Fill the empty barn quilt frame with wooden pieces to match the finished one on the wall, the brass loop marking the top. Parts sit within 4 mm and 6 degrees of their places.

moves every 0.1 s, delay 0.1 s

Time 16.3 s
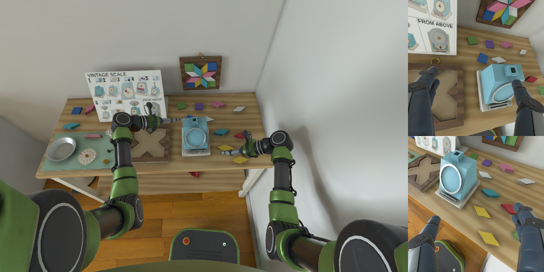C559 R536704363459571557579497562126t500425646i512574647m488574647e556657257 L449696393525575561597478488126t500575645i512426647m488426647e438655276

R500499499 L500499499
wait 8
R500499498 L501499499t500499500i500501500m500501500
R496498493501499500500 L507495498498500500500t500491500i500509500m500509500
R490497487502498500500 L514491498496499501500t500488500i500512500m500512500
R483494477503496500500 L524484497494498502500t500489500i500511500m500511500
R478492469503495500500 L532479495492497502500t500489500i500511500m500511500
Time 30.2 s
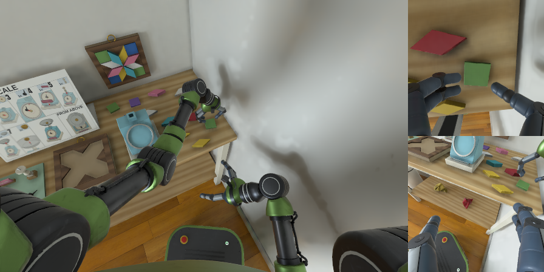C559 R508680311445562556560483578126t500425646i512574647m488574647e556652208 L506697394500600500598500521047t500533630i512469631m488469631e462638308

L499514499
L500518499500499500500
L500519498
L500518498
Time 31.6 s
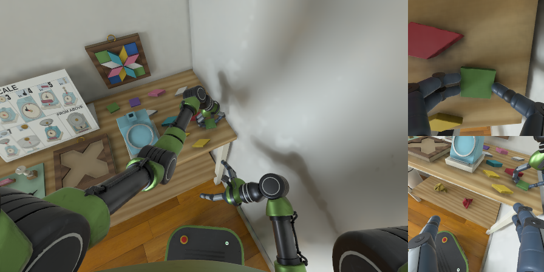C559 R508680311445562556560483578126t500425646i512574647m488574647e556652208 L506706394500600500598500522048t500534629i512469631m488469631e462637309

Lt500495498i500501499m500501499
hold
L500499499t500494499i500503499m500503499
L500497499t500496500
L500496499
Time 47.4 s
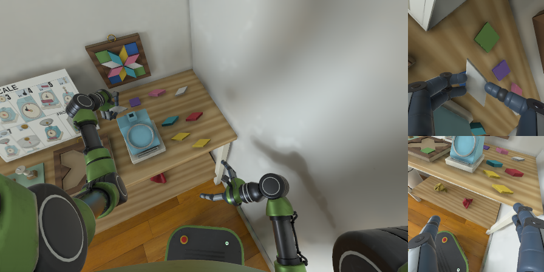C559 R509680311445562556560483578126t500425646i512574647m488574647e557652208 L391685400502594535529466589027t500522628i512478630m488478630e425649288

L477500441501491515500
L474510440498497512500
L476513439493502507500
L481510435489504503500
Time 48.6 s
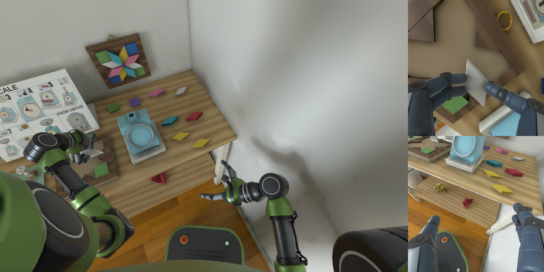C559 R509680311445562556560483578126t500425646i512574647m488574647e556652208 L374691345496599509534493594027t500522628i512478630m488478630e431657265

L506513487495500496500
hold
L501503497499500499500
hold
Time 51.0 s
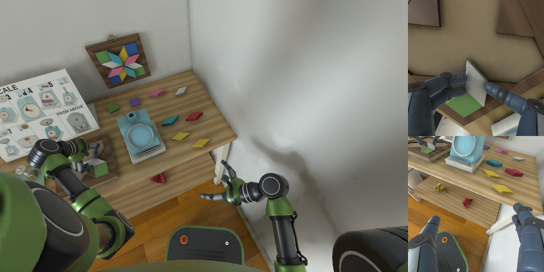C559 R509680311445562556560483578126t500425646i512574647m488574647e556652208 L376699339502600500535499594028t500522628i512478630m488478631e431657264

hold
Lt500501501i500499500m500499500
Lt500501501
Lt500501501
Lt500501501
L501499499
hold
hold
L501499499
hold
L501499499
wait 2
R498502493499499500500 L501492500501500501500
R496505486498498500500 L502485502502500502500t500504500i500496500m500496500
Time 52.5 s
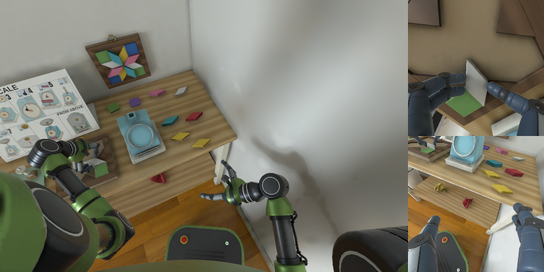C559 R509680311445562556560483578126t500425646i512574647m488574647e556652208 L376699339502600500535499594033t500525629i512476630m488476631e431657264

R493509476496496500500 L504480507505500504500t500508500i500492500m500492500
R492512468495495499500 L506479512509499507500
R491515458493493499500 L508479520514498509500
R490517450492491499500 L510477527518497511500
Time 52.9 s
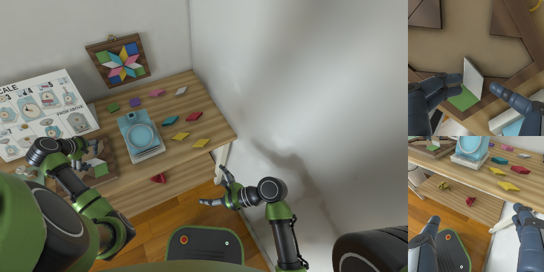C559 R507683306443564552557485581126t500425646i512574647m488574647e558650205 L376695341498600504535497594045t500532630i512470631m488470631e432657263

R491519443491490499500 L513472537520497510500
R493519440491490498500 L515467545519496509500
R495518440491490498500 L516464551517496506500
R498516442491491498500 L516463552514496503500
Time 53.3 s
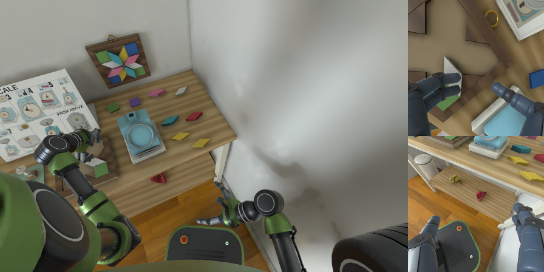C559 R503689289440569541549492587126t500425646i512574647m488574647e563646198 L379687352487596523533482593048t500533630i512468631m488468631e437658261

R500513449492491498500 L515467548511496502500
R502510456493493498500 L513471541510497501500
R502508466494494498500 L511478532508498501500
R502506474 L508484523506499501500
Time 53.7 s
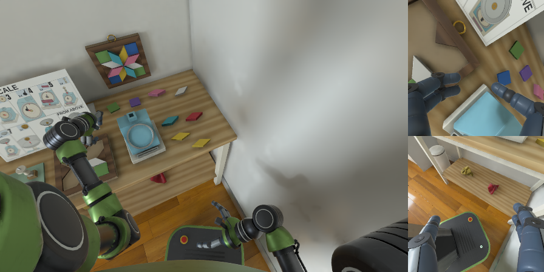C559 R503693273438573529541499591126t500425646i512574647m488574647e571641191 L384676367483592535529471591048t500533630i512468631m488468631e435657265

R501504484497497499500 L505491514
hold
hold
hold
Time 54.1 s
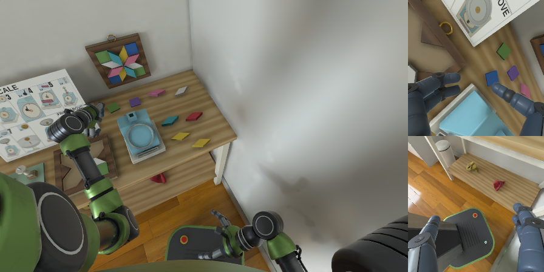C559 R503695266438575524538502593126t500425646i512574647m488574647e574639190 L386672373482590539529467590048t500533630i512468631m488468631e434657267

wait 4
L499500499
hold
hold
hold
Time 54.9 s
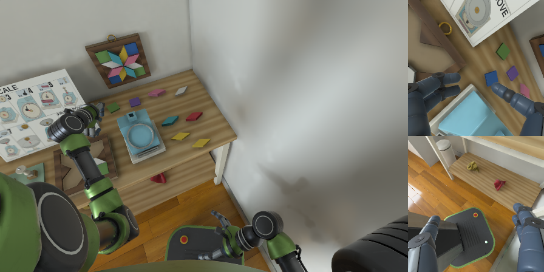C559 R503695266438575523537502593126t500425646i512574647m488574647e574639190 L386672374482590539529467590048t500533630i512468631m488468631e434657267

hold
B500502501
B501508505
B502516511
B503526517
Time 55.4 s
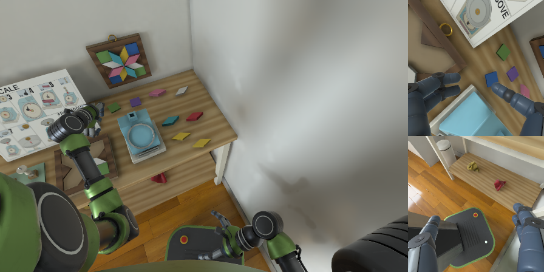C559 R502695266438575523537502593126t500425646i512574647m488574647e573639190 L385672374482590539529467590048t500533630i512468631m488468631e433657268

B504535522
R497499500 B504543527
B505549532
B505555536
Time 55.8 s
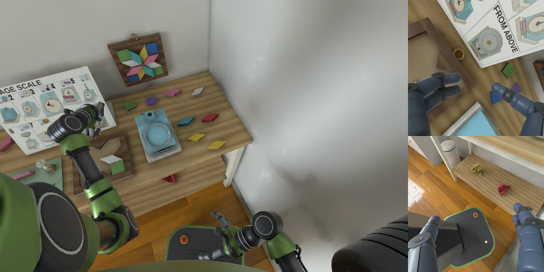C559 R502695266438575523537502593126t500425646i512574647m488574647e573639190 L385672374482590539529467590048t500533630i512468631m488468631e433657267

L500499499 B505561540
B505565542
B506568544
B506570546
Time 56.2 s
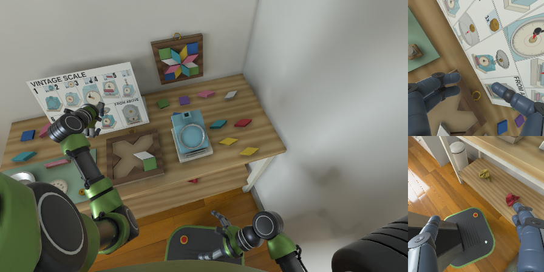C559 R503695266438575523537502593126t500425646i512574647m488574647e573639189 L385672374482590539529467590048t500533630i512468631m488468631e434657267

B506571547
B506570546
B506568544
B505565542
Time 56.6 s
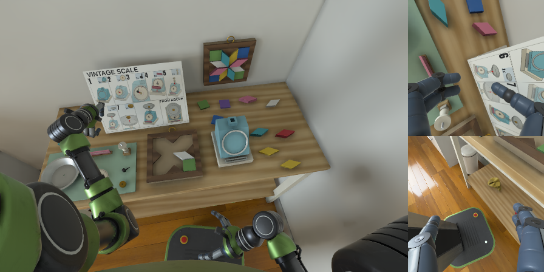C559 R503695266438575523537502593126t500425646i512574647m488574647e574639189 L386672374482590539529467590048t500533630i512468631m488468631e435657267

B505561540
B505556537
B505550533
B504543528
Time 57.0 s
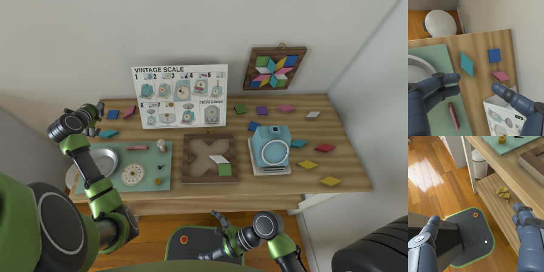C559 R503695266438575523537502593126t500425646i512574647m488574647e575639189 L386673374482590539529467590048t500533630i512468631m488468631e435657267

B504535523
B503527518
B502518512
B501509506
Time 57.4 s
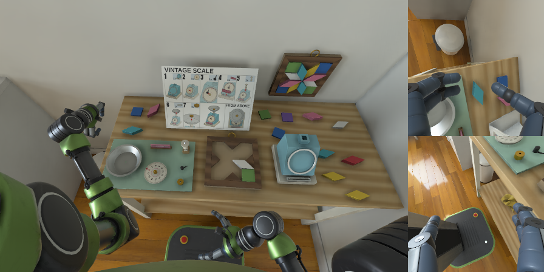C559 R504695266438575523537502593126t500425646i512574647m488574647e575639189 L387673374482590539529467590048t500533630i512468631m488468631e436657267

R502500499
hold
hold
hold
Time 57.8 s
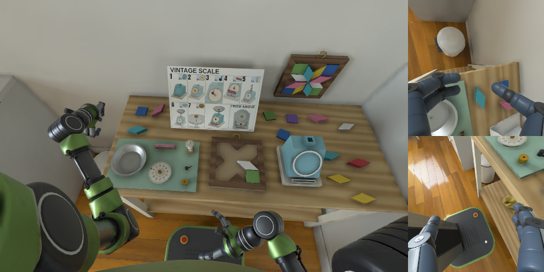C559 R503695266438575523537502593126t500425646i512574647m488574647e574639189 L386672374482590539529467590048t500533630i512468631m488468631e434657267

hold
L504502506499500499500
L510503513498499499500
L517507523498499497500
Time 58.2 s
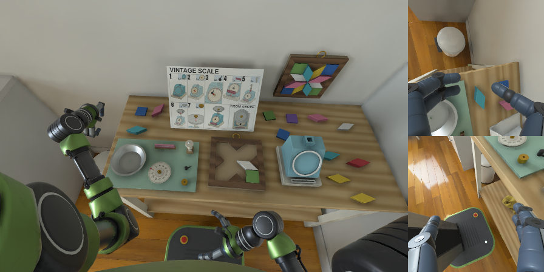C559 R503695266438575523537502593126t500425646i512574647m488574647e574639190 L386672374482590539529467590048t500533630i512468631m488468631e434657268

L523512532498498496500
L529517541499497495500
L533521548500496494500
L537525552500496494500
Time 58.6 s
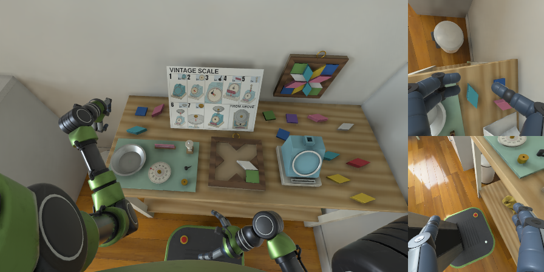C559 R503695266438575523537502593126t500425646i512574647m488574647e574639190 L392676383485592536526468591048t500533630i512468631m488468631e433656273

L538527554498496493500
L538528553492496492500
L535527551486496492500
L531525545482496492500
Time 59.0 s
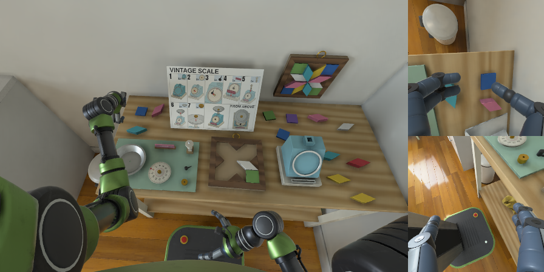C559 R503695266438575523537502593126t500425646i512574647m488574647e574639190 L404684399490594533519469593048t500533630i512468631m488468631e433653284

L525522538480497492500
L520517529481497494500
L514513521483498495500
L510511513487499497500
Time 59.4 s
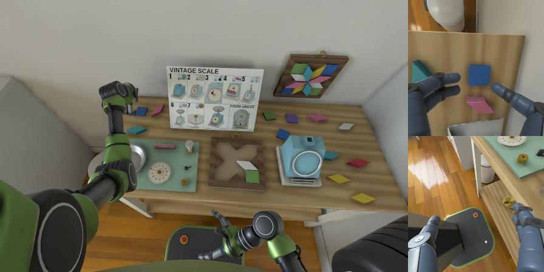C559 R503695266438575523537502593126t500425646i512574647m488574647e574639189 L412693412497599513514488598048t500533630i512468631m488468631e431643303

L506511508491499498500
L504508503
L502504501
hold
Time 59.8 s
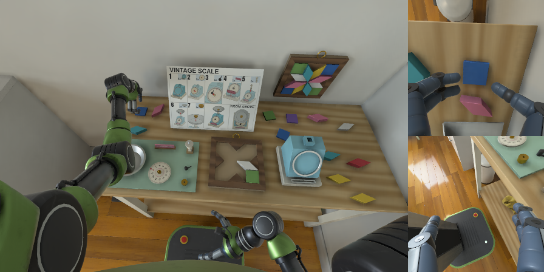C559 R503695266438575523537502593126t500425646i512574647m488574647e574639189 L415696415500600500512500599048t500533630i512468631m488468631e431635313

hold
hold
L500504498
L500508498
L499514497500500499500
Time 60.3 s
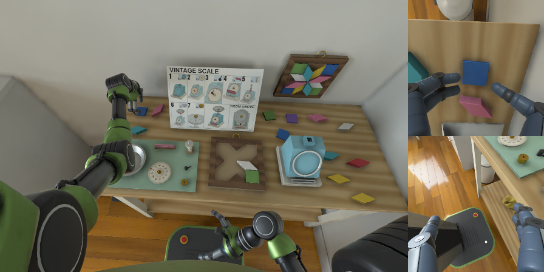C559 R503695266438575523537502593126t500425646i512574647m488574647e574639189 L415697415500600500512500599048t500533630i512468631m488468631e431635313

L499517497
L499519497
L499518497
L500514498
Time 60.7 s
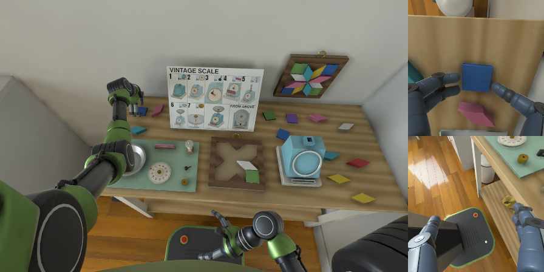C559 R503695266438575523537502593126t500425646i512574647m488574647e574639189 L415703415501600500512500599048t500533630i512468631m488468631e430635313

L500510499
hold
hold
hold
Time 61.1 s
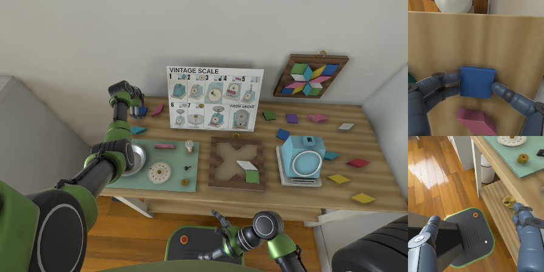C559 R503695266438575523537502593126t500425646i512574647m488574647e574639189 L415706415501600500512500599049t500533629i512468631m488468631e430634314

hold
Li500505500m500505500
hold
Li500501500m500501500
Lt500495499i500501499m500501499
Lt500494498i500501499
L500498499i500502499m500502499
L500497499t500496499i500503499
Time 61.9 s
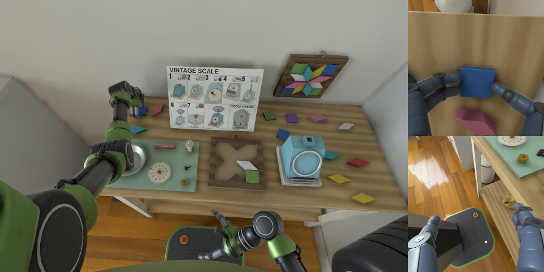C559 R503695266438575523537502593126t500425646i512574647m488574647e574639189 L415706415501600500512500599045t500532629i512469630m488469630e430634314

L500496499t500497500
L500496499m500502500
L500494499t500497500i500503500m500503500
Lt500496499
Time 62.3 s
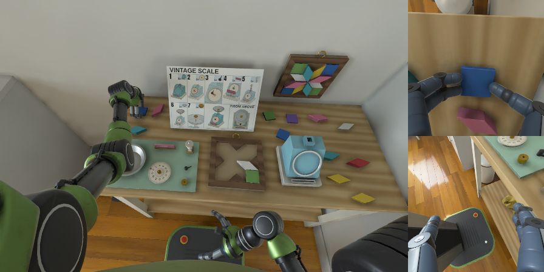C559 R503695266438575523537502593126t500425646i512574647m488574647e574639189 L415705414501600500512500599042t500530628i512471630m488471630e430635314

L501495499t500495499i500504500m500504499
Lt500494498i500505499
Lm500505498
Lt500493497i500506498m500506498
